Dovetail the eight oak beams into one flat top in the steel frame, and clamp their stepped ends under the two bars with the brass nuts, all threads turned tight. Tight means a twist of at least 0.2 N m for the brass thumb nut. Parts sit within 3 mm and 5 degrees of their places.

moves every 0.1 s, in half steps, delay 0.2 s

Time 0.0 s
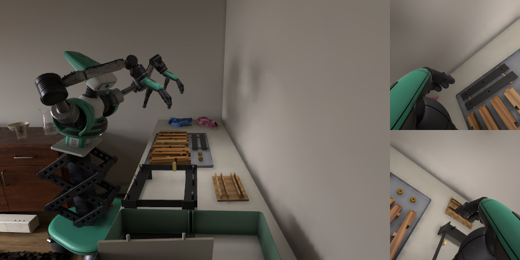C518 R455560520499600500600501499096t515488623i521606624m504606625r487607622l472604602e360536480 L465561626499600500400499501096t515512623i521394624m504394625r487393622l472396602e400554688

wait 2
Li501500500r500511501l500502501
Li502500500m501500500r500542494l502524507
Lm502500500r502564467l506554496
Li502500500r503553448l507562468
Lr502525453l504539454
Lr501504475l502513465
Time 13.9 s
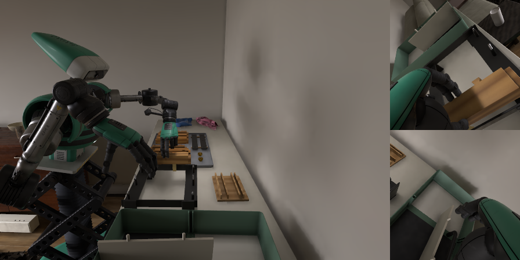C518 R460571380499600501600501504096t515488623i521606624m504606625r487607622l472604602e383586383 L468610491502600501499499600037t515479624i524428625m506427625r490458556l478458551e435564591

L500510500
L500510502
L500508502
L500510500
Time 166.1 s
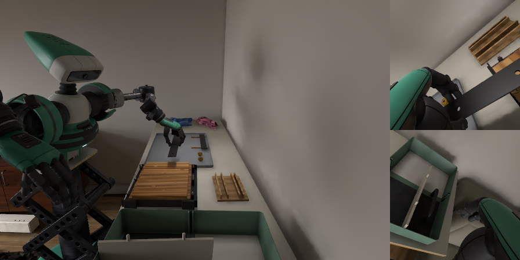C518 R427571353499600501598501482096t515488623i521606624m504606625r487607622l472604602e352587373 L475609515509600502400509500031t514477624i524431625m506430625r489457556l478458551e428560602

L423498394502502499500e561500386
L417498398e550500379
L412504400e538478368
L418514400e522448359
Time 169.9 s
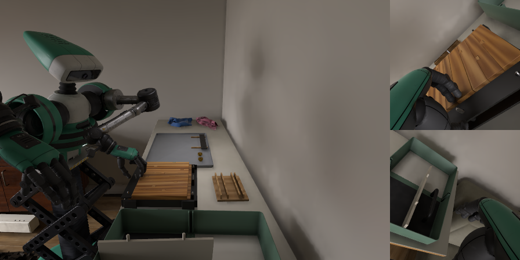C518 R427571353499600501598501482096t515488623i521606624m504606625r487607622l472604602e352587373 L440621462523597510403523500039t514481624i524427625m506427625r490458556l478458551e445555528

Lr500500502
Lr500500502l500500502
hold
Lr500500502
Lr500500502l500500502
L498496501r500500502
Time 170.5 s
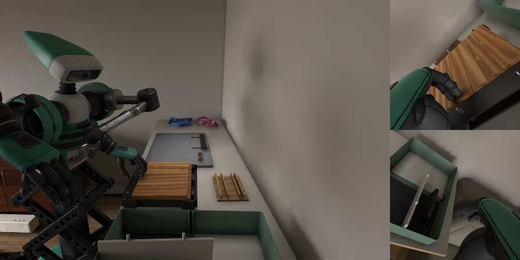C518 R427571353499600501598501482096t515488623i521606624m504606625r487607622l472604602e352587373 L440621462523597510403523500043t515482624i524425625m506424625r490460564l478460558e445555528

L498490501
L501482502l501501501
L501478502
L500484500
hold
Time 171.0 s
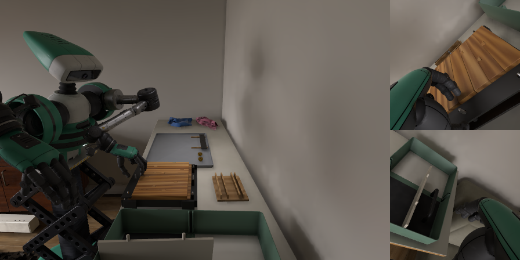C518 R427571353499600501598501482096t515488623i521606624m504606625r487607622l472604602e352586373 L440618462523597510403523500043t515482624i524425625m506424625r490460566l478461559e445554529

L500498500
hold
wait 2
L502476508e498472507
L509456520
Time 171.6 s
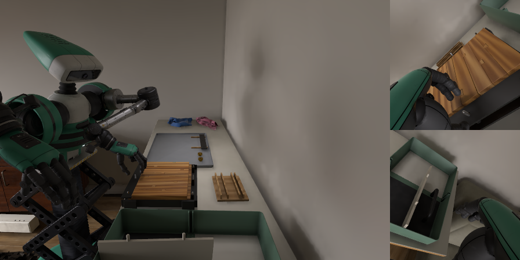C518 R427571353499600501598501482096t515488623i521606624m504606625r487607622l472604602e352587373 L439617462523597510403523500043t515482624i524425625m506424625r490460566l479461560e445554529

L526460557499500503500
L546482592
L568494609497500505500e505484637
L577498606e493482643
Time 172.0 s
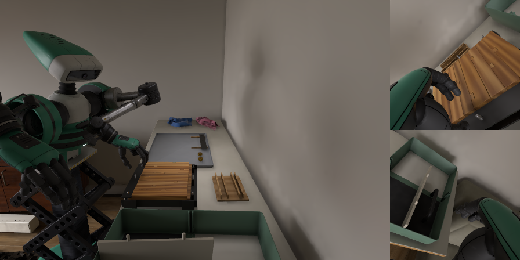C518 R426571352499600501598501482096t515488623i521606624m504606625r487607622l472604602e352587373 L443610470522597509402522500043t515482624i524425625m506424625r490460566l479461560e447548543

L582498600499500504500e479490641
L583498597499500503500e467498636
L579498603499498503500e456504631
L574498607499498503500e445510624
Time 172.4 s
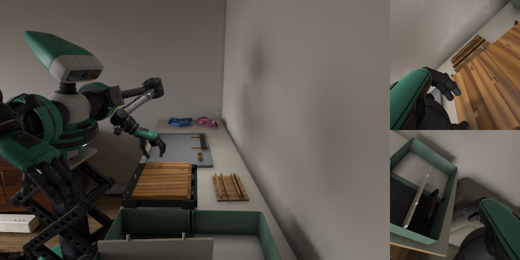C518 R427571353499600501598501482096t515488623i521606624m504606625r487607622l472604602e352586373 L458610489519598508402519500043t515482624i524425625m506424625r490460566l479461560e446545565

L567498611497500503500e432512616
L560500615497500503500
L549498621499500503500
L539500624499498503500
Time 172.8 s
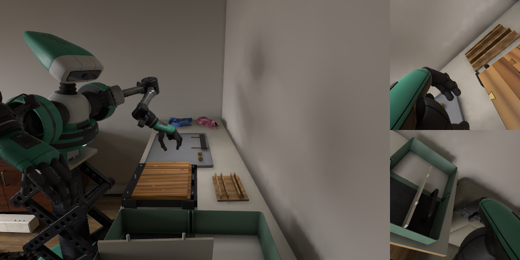C518 R427571353499600501598501482096t515488623i521606624m504606625r487607622l472604602e352587373 L474610511517598507401517500043t515482624i524425625m506424625r490460566l479461560e434547592

L527498626499498503500
L519498628499500503500
L520498630499500503500
L524500629497500503500
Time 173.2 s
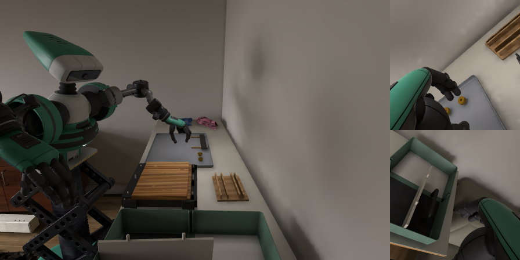C518 R427571353499600501598501482096t515488623i521606624m504606625r487607622l472604602e352587373 L483610537514599505401514499043t515482624i524425625m506424625r490460566l479461560e415554612

L531500624497500505500
L539500624
L545500622499498503500
L547500622497498503500
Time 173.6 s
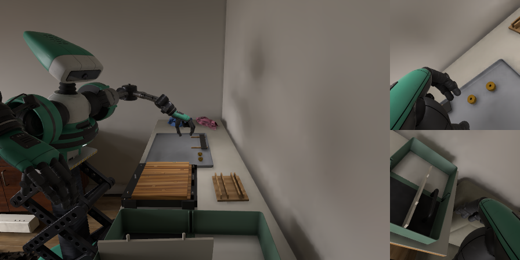C518 R426571353499600501598501482096t515488623i521606624m504606625r487607622l472604602e352587373 L489610564511599503401511499043t515482624i524425625m506424625r490460566l479461560e396561621

L551502620497500503500
L552508618499500503500
L549528610499500503500
L547550603499500503500
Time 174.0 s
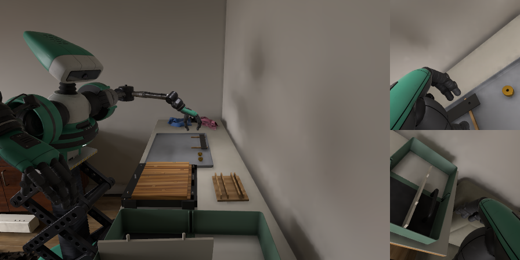C518 R426571353499600501598501482096t515488623i521606624m504606625r487607622l472604602e352587373 L500610592508600501400508498043t515482624i524425625m506424625r490460566l479461560e393562622

L541574590
L534588575501500502500e546498487
L527580559e546496486
L521558541e539496485
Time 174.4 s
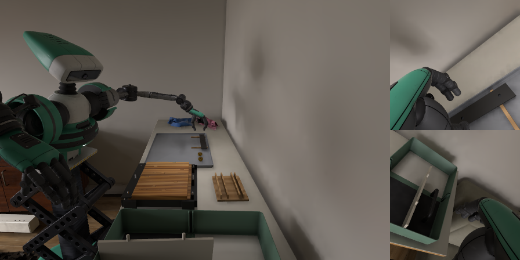C518 R427571353499600501598501482096t515488623i521606624m504606625r487607622l472604602e352587373 L509620611506600500400506499043t515482624i524425625m506424625r490460566l479461560e398561620

L510534520
L504512505
hold
hold
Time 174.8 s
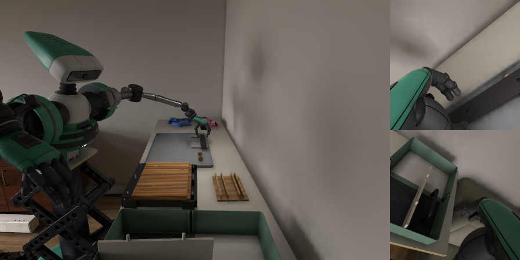C518 R427571353499600501598501482096t515488623i521606624m504606625r487607622l472604602e352587373 L513633621505600500400505498043t515482624i524425625m506424625r490460566l479461560e406561617

hold
hold
L499500498
hold
L497500499
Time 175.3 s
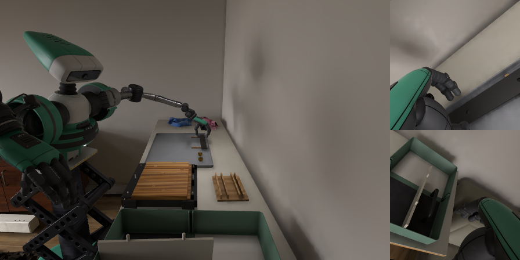C518 R427571353499600501598501482096t515488623i521606624m504606625r487607622l472604602e352587373 L514633621505600500400505498043t515482624i524425625m506424625r490460566l479461560e406561617

hold
L500500500
hold
L498508501
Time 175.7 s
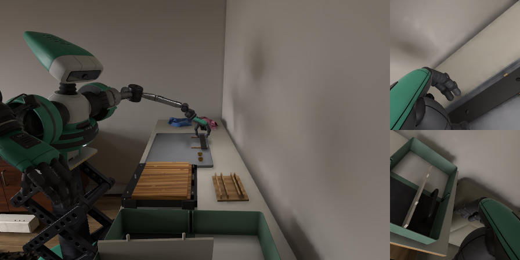C518 R427571353499600501598501482096t515488623i521606624m504606625r487607622l472604602e352587373 L513633620505600500400505499043t515482624i524425625m506424625r490460566l479461560e406561617

L494522502
L494530502500498500500
L496530501
L499522498
L499514498
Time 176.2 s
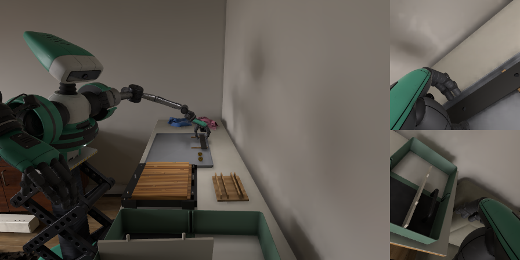C518 R426571353499600501598501482096t515488623i521606624m504606625r487607622l472604602e352587373 L513637621505600500400505498043t515482624i524425625m506424625r490460566l479461560e406562617

L500508500
hold
L494502500
L487502500m501500500
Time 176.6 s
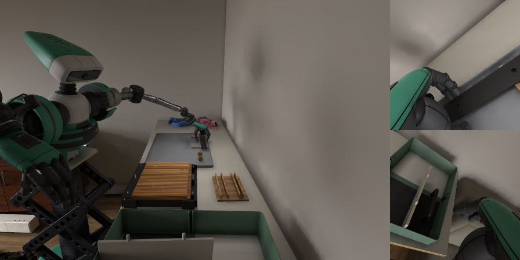C518 R426571353499600501598501482096t515488623i521606624m504606625r487607622l472604602e352587373 L512641620506600500400506498043t515482624i524424625m506424625r490460566l479461560e407562616

L481502500
L479500500
L483500499
hold
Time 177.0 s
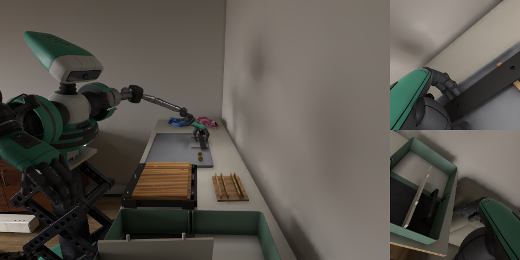C518 R427571353499600501598501482096t515488623i521606624m504606625r487607622l472604602e352587373 L510641620506600500400506498044t515482624i524424625m507424625r490460566l479461560e405562618

L502500499
L508502499
L508504499i500501500
L506506500
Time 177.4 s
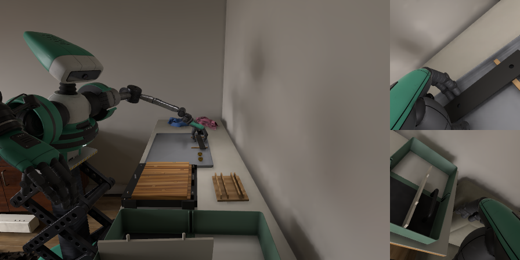C518 R426571353499600501598501482096t515488623i521606624m504606625r487607622l472604602e352587373 L509641620505600500400505498043t515482624i524424625m507424625r490460566l479461560e404563618

hold
hold
hold
Lt500499500
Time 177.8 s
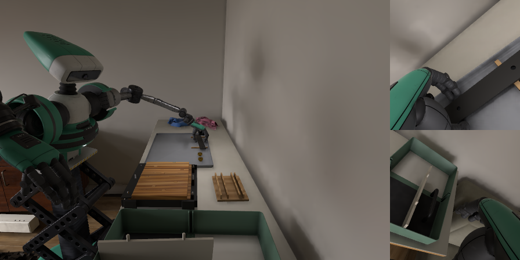C518 R426571353499600501598501482096t515488623i521606624m504606625r487607622l472604602e352587373 L510642620505600500400505498043t515483624i524425625m507424625r490460566l479461560e405563618

hold
hold
L501502502
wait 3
Lt499495500i500505500m499505500
hold
Li500505500m500505500
